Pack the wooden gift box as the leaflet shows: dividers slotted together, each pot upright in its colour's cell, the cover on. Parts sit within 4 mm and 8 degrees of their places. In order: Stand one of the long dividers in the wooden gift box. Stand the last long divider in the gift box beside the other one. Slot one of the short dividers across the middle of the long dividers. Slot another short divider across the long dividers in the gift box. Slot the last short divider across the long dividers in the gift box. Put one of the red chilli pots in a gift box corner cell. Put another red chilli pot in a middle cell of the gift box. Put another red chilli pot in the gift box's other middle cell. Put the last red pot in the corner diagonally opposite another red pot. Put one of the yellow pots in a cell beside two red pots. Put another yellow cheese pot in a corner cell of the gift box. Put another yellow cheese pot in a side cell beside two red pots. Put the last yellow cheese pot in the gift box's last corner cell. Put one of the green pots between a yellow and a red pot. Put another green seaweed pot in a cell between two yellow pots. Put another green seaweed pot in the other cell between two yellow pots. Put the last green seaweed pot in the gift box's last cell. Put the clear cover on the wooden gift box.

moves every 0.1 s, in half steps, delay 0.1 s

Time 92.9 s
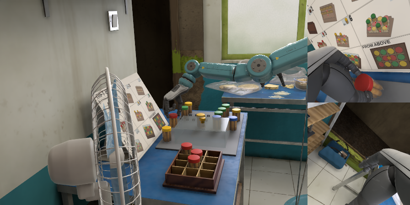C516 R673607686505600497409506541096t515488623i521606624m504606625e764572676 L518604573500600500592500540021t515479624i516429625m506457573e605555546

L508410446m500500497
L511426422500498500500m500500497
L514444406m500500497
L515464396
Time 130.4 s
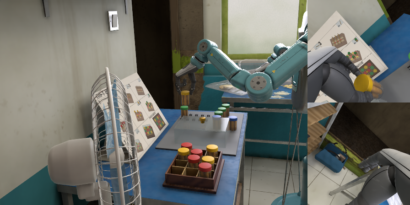C516 R659607691505600497409506541096t515488623i521606624m504606625e750572682 L533583581500600500596500473021t515480624i515431625m506455563e598569524

L478500389500486500500
L478500387498486499500e518486428
L480500387498486499500
L480500389500486500500
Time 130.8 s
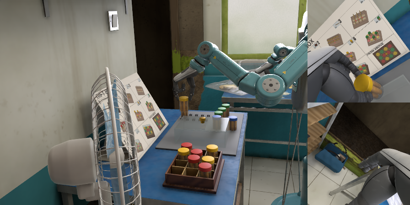C516 R659607691505600497409506541096t515488623i521606624m504606625e750572681 L528583554500600500599500483021t515480624i515431625m506455563e603566505

L480500389500486500500
L480500387500486500500
L480500387498486499500
L480500389498486499500
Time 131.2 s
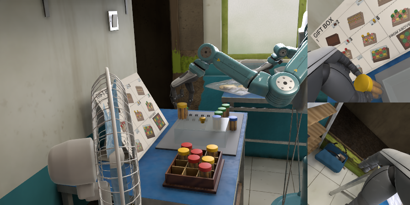C516 R659607691505600497409506541096t515488623i521606624m504606625e750572681 L525583533500600500600500492021t515480624i515431625m506455563e606564496

L478500389500486500500
L478500387500486500500
L480500387500488500500
L480502389498488499500
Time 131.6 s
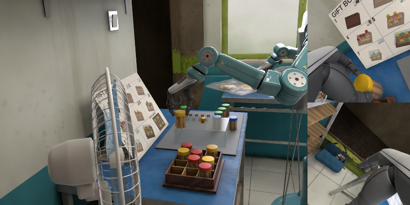C516 R659607691505600497409506541096t515488623i521606624m504606625e750572681 L520583506500600500600500503021t515480624i515431625m506455563e610558487

L480506389498486501500
L480510389499486502500
L480522394500486500500
L482530402498488499500
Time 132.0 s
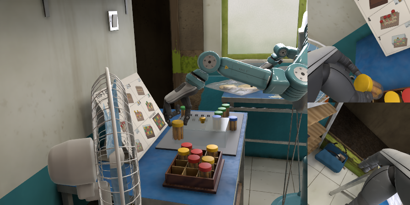C516 R659607691505600497409506541096t515488623i521606624m504606625e750572681 L517585485500600500599500511021t515480624i515431625m506455563e610555484

L488538431498492501500
L493540462498496501500
L496528486
hold
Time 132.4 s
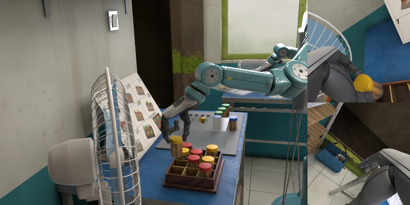C516 R659607691505600497409506541096t515488623i521606624m504606625e750572682 L514593469500600500598500518021t515480624i515431625m506455563e608553485

hold
hold
hold
L500520500
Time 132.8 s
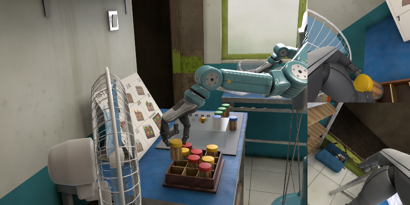C516 R659607691505600497409506541096t515488623i521606624m504606625e750572682 L514593469500600500598500518021t515480624i515431625m506455563e608553485

L500540500
L500550500
L500548500
L500548500
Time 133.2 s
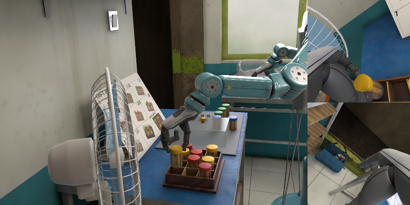C516 R659607691505600497409506541096t515488623i521606624m504606625e750572682 L514601469500600500598500518021t515480624i515431625m506455563e608556487

L500548500
L499540502
L500528500
L500514500
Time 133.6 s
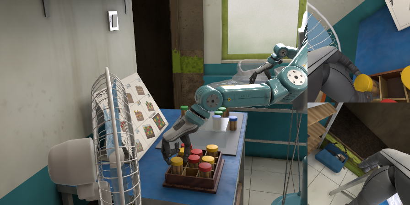C516 R659607691505600497409506541096t515488623i521606624m504606625e750572682 L514610469500600500598500518021t515480624i515431625m506455563e607558490

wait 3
Lt501492499i501507499
L500500500t500497500i500502500
Lt500501500i500499500
Lt500501500i500499500
Lt500502500i500498500
L500496500t500499500i500501500
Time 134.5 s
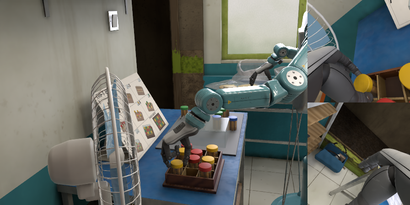C516 R659607691505600497409506541096t515488623i521606624m504606625e750572682 L514611469500600499598500518024t515481624i515429625m506455563e607559490

L500480500t500503500i500498500
L503462505t500507500i500492500m500501504
L513444525500502500500m500502507
L523438547500506500500t500503500m500501509
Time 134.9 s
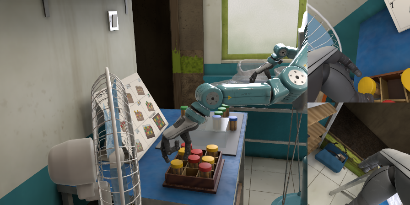C516 R659607691505600497409506541096t515488623i521606624m504606625e750572682 L514606470500600499598500518030t515485624i515424625m506456565e608558488

L535446569500510500500
L544464587501512498500i500499500m500499504
L548478594501512498500
L550488597502514499500m500500502
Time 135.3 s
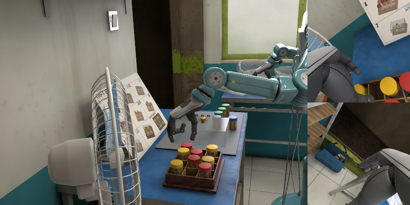C516 R659607691505600497409506541096t515488623i521606624m504606625e750572682 L523595488499600498600501510033t515487624i515420625m506456573e618561482

L549494599502514499500
L551500599502514499500
L549500599502514499500
L549502599502514499500
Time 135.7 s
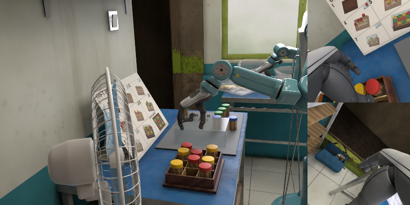C516 R659607691505600497409506541096t515488623i521606624m504606625e750572682 L533594509499600499600501500033t515487624i515420625m506457574e623566483

L549500599501512498500
L551502599501512498500
L550500597501514498500
L548500596502514499500
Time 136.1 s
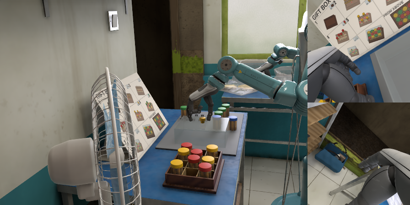C516 R659607691505600498409506541096t515488623i521606624m504606625e750572682 L544594530500600499600500490033t515487624i515420625m506457574e623570486

L548500596502514501500
L550500597500514500500
L550500597501514498500
L548500596501512498500
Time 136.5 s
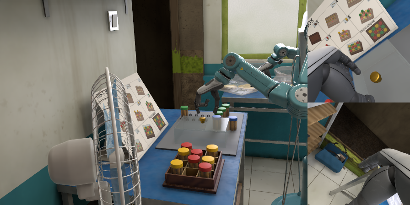C516 R659607691505600498409506541096t515488623i521606624m504606625e750572682 L553594548499600499598500482033t515487624i515420625m506457574e621574492

L548502596500512500500
L550502597502514501500
L550506597502514499500
L548512596501514498500
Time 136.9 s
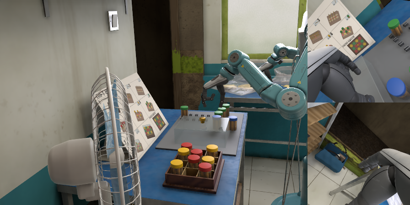C516 R659607691505600498409506541096t515488623i521606624m504606625e750572682 L563595569499600500596500473033t515487624i515420625m506457574e618579503

L545522591500512500500
L542532582500510500500
L530540557500508500500
L517538532
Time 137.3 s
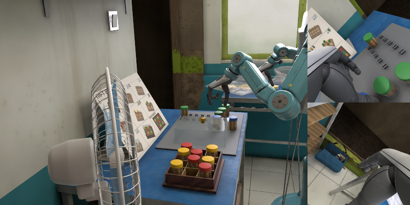C516 R659607691505600497409506541096t515488623i521606624m504606625e750572682 L572601588500600499593500464033t515487624i515420625m506457574e618585518

L507526512
hold
hold
hold
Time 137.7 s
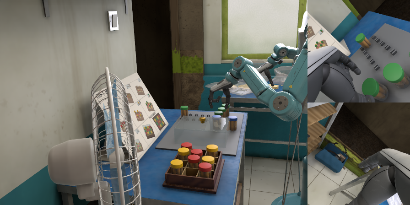C516 R659607691505600497409506541096t515488623i521606624m504606625e750572682 L573604590500600500593500464033t515487624i515420625m506457574e619586518

L499516498t500495500i500505500
L499532498501502498500
L500536500t500495500i500505500
L500530500t500496500i500505500
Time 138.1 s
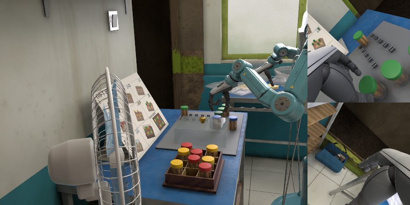C516 R659607691505600497409506541096t515488623i521606624m504606625e750572682 L573610590501600500593499463027t515482624i515425625m506457574e621587517

L500518500t500496500i500505500
Lt500496500i500505500
Lt500496500i500505500
L500498500t500498500i500503500
L500480500t501495499i501507499m500500498
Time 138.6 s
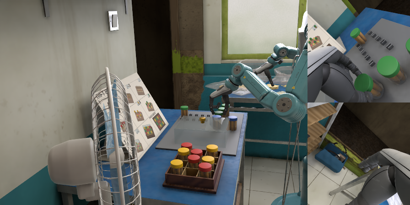C516 R659607691505600497409506541096t515488623i521606624m504606625e750572682 L573612590501600500593500463022t515479624i515429626m506457574e622587516

L500458500t501491498i501510497m500500497e480490504
L497432495t501490498i501510497m500500497e468484509
L495412488500498500500t500488498i501511498m500500497e462482514
L489402474500494500500m500500497e459476512
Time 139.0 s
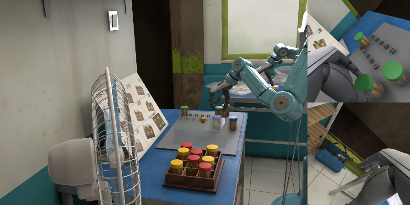C516 R659607691505600497409506541096t515488623i521606624m504606625e750572682 L573601589500600500593500463021t515479624i515430625m506457571e616585518

L483402459500490500500m500500497
L475414438500488500500t501489498m500500497
L468430421500486500500
L464450407498482499500m500500497e477454432
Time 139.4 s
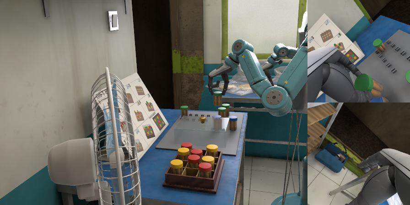C516 R659607691505600497409506541096t515488623i521606624m504606625e750572682 L570584581500600501595500469020t515478624i515430626m506457568e611580518

L462466400498480499500e483436399
L459482395500480500500m500500497e498428384
L457492395500480500500e518444399
L457498395500480500500
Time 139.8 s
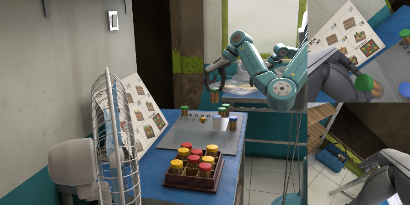C516 R659607691505600497409506541096t515488623i521606624m504606625e750572682 L561576557500600500599500484020t515479624i515430626m506457564e609566494

L458498397500480500500m500499499
L459500395498480499500
L457500395498480499500
L457500395500480500500
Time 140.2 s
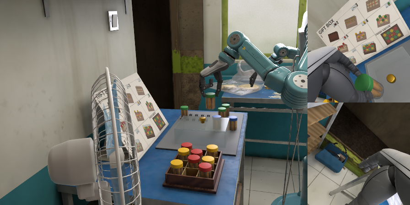C516 R659607691505600497409506541096t515488623i521606624m504606625e750572682 L552576535500600500600500498021t515479624i515430626m506456563e617561482

L458500393499480502500
L459500393498480501500
L459500395498478501500
L459500395499478502500
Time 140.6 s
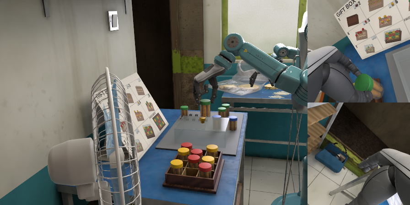C516 R659607691505600497409506541096t515488623i521606624m504606625e750572682 L543575512500600500599500513021t515479624i515430626m506456563e622558477

L457502395500480500500
L457504395498480499500
L458508397498480501500
L460516398498480501500
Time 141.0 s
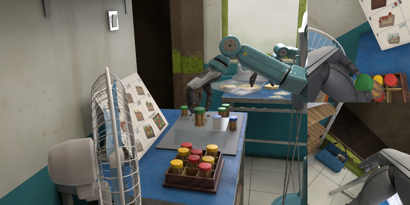C516 R659607691505600497409506541096t515488623i521606624m504606625e750572682 L535576490500600501596499528021t515479624i515430626m506456563e622556476

L460528400499480502500
L464548412498482501500
L470564428498486501500
L482566457498492499500
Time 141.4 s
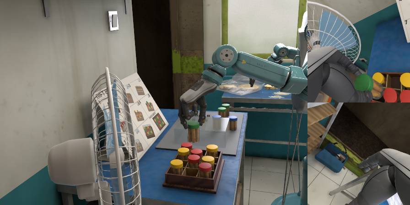C516 R659607691505600497409506541096t515488623i521606624m504606625e750572682 L527584470500600501592500540021t515479624i515430626m506456563e619555477

L489554480
L497532497499498502500
hold
hold
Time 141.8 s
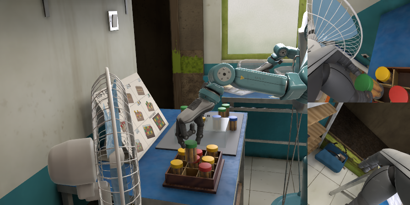C516 R659607691505600497409506541096t515488623i521606624m504606625e750572682 L525593465500600500590500543021t515479624i515430626m506456563e619557478

L500500500
hold
L498510499
L498530499499500502500
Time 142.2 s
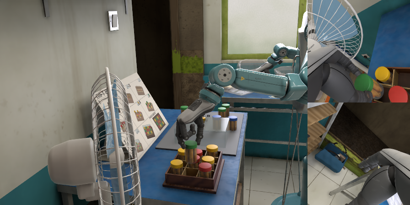C516 R659607691505600497409506541096t515488623i521606624m504606625e750572682 L525593465500600500590500543021t515479624i515430626m506456563e619557478

L498544499
L500548500
L500546500
L500550500
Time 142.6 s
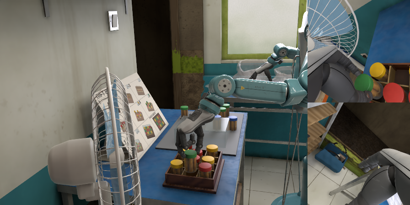C516 R659607691505600497409506541096t515488623i521606624m504606625e750572682 L525603465499600500590501543021t515479624i515430626m506456563e620561481

L500544500
L500534500
L500520500
Lt500489498i502512497m500499499
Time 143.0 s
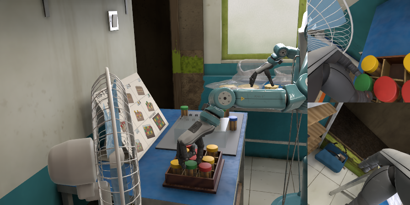C516 R659607691505600497409506541096t515488623i521606624m504606625e750572682 L525611465499600500590501543021t515479624i515430626m506456563e620563482

L500502500
hold
hold
Lt500495499i501506499
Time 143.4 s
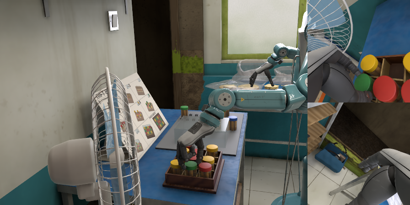C516 R659607691505600497409506541096t515488623i521606624m504606625e750572682 L525611465499600500590501543021t515479624i516430625m506455562e620564483

L500500500t501500500i499500500
Lt500501500i500499500
Lt500501500i500498500
Lt500502500
